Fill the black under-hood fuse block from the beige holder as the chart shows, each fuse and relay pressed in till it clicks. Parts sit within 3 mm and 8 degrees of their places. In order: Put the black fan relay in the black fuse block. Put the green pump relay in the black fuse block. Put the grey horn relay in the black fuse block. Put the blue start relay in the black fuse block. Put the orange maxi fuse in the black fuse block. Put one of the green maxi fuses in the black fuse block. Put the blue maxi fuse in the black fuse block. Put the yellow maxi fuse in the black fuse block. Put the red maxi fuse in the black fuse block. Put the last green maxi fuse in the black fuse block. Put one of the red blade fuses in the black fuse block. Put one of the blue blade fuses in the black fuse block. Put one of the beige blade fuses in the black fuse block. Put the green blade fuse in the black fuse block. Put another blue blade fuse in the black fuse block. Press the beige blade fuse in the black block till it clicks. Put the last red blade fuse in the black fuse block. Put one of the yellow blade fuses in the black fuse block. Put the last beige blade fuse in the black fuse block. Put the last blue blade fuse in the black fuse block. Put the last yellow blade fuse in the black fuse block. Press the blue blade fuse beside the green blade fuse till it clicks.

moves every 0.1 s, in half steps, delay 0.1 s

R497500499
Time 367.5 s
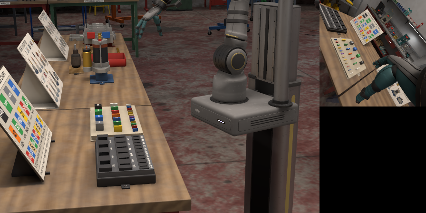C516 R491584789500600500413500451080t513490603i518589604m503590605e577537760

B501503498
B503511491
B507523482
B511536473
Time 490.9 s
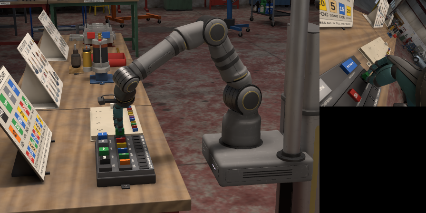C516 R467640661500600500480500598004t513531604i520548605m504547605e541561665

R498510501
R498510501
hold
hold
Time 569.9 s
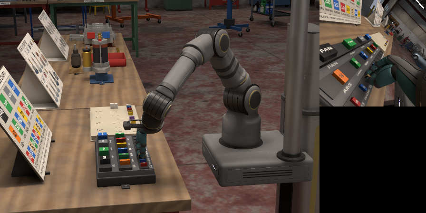C516 R486644617490599504483495598004t512530604i520547605m504547605e540568648

hold
Rt501499500i500504500m501504500
Rt501500500
Rt501500500
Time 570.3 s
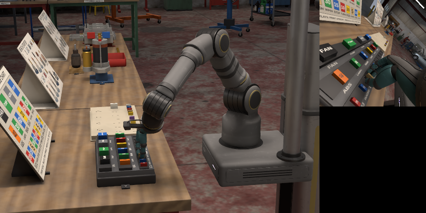C516 R486644617490599504483495598012t512527604i520552605m504551605e540568648

Rm501501500
R498500501501500497500
R500498500503504489500
R500498500506508481500
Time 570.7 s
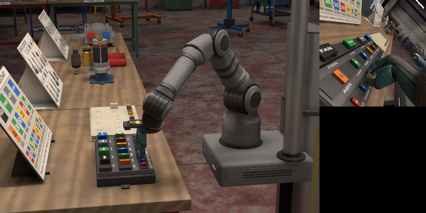C516 R486644617490599504483495598013t513527604i520553605m505552605e540568648

R500498500506510481500
hold
hold
hold
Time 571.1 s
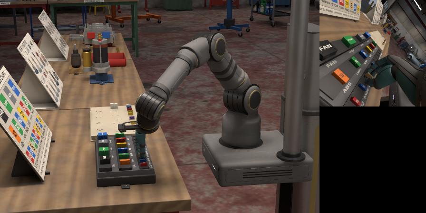C516 R487644617499600507487493599013t513527604i520553605m505552605e538571647

hold
hold
Rt500503501i500495500m500495500
hold
Rt500504500i500495500m500495500
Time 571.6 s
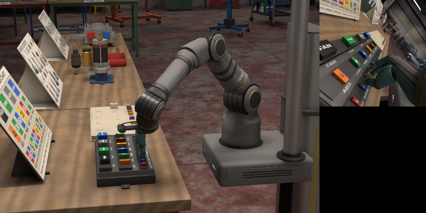C516 R487644617500600507487493599012t513527604i520552605m505552605e537571647

Rt500506500i500495500m500495500
Ri500495500m500495500
Rt500500499i500494500m500495500
Rt501504498i499498499m500498498
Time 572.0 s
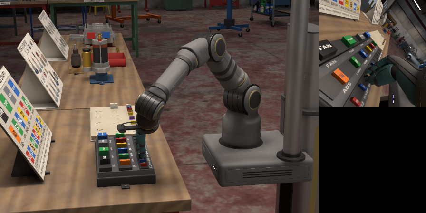C516 R487644617499600507487493599002t513531605i521546606m506546606e537571647

Rt501509496i499498498m499498497
Rt501510497m499499498
R499498503t501510498i499497498m500496499
Rm500495499
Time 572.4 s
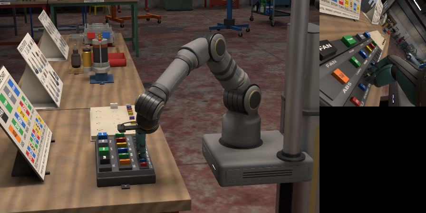C516 R487644617499600507487493599001t513532604i520546606m505546605e537571647

Rt501508498i499495498
R499498503
R499498503
hold
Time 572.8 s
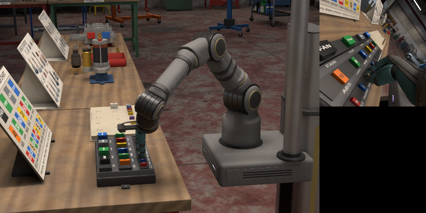C516 R487644617499600507487493599001t513532605i521546605m506546606e537571647

hold
R499496503t501513496i498493498m499493497
Rt502518493i497491497m499490495
R498494501t502519492i497490496
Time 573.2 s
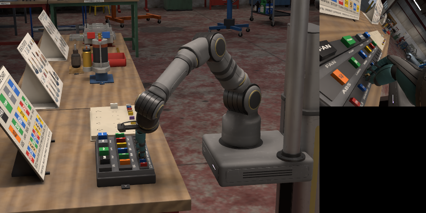C516 R487644617499600507487493599001t513532605i520546606m505545606e537571647

hold
R497496499
hold
hold
hold
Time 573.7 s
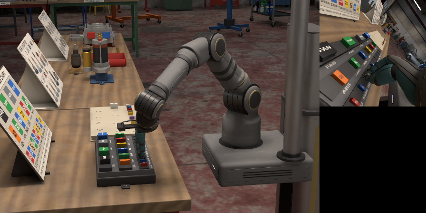C516 R486643617499600507487493599000t513533605i520545606m506545606e537571647

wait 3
R499500503496496493500
R499502503492494489500
R497504504491494487500
R499504503
R499504503
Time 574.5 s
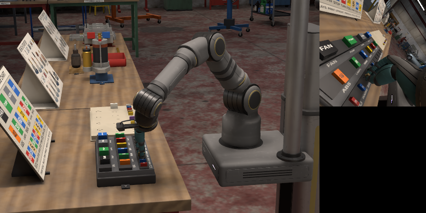C516 R486644617503600504485496599000t513533605i520545606m506545606e537571648

hold
hold
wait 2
Rm499490494
hold
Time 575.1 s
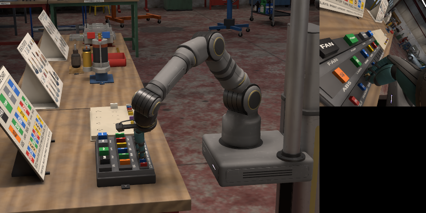C516 R486644617505600503484498599000t513533605i520545606m506545606e537571648

hold
R498502501
R498504501
R499506503t501518493i498491497
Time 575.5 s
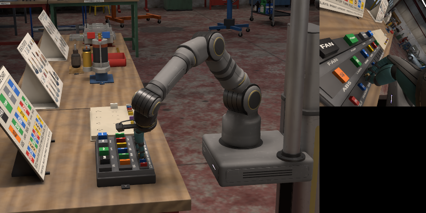C516 R486644617505600503484498599000t513533605i520545605m507545605e537571648

R499508503
R499510503
R498510501
R498510501
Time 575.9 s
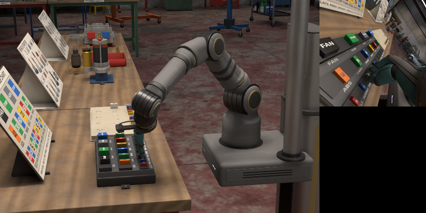C516 R486645617505600503484498599000t513532605i520545606m507544605e536571648

R500510500
hold
hold
hold
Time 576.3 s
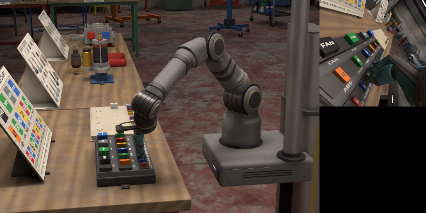C516 R486646617505600503484498599000t513532605i520545606m507544605e536571648

hold
hold
R500504500500500504500
R501500502500500509500
hold
